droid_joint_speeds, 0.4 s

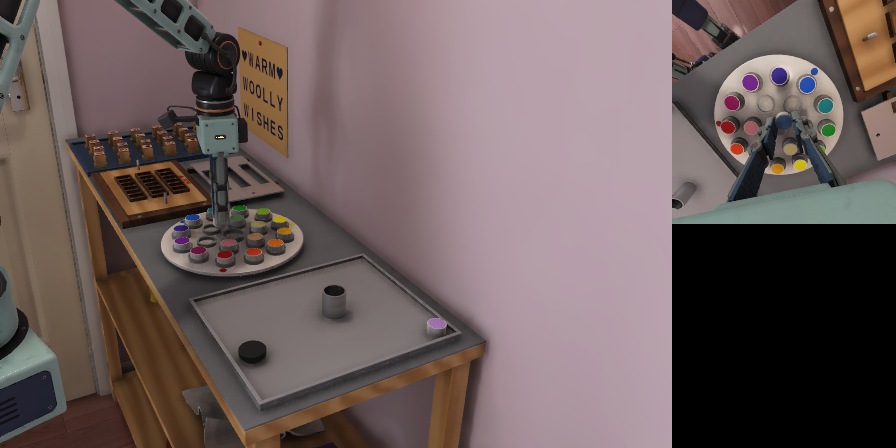R joints -35 35 -20 96 15 52 37, 516 177 65, -1 0 -100, 47 88 0, 26. Torso joints 336. Camera -102 -724 568, 64 63 -44, 71 -70 3

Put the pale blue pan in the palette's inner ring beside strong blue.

[-0.10, 0.07, 0.00, -0.05, 0.01, -0.01, 0.18, 0.88, 0.000]
